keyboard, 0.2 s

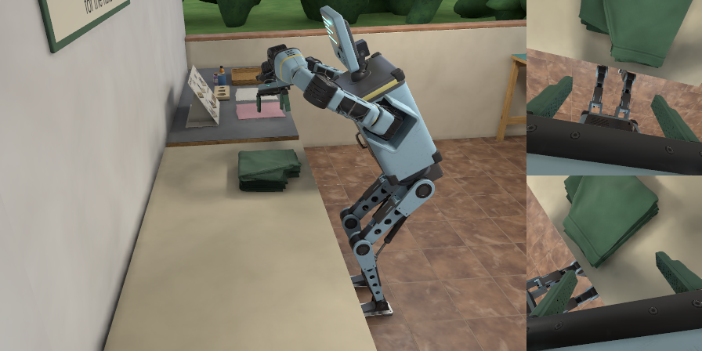R 10 730 2131, -4 82 -58, -90 23 37, 110. L 77 618 1856, 15 99 0, -6 1 100, 110. Base. Camera 1764, -1 46 89, 100 3 0

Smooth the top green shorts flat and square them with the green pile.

R> d8 r22 i5 e5 l3
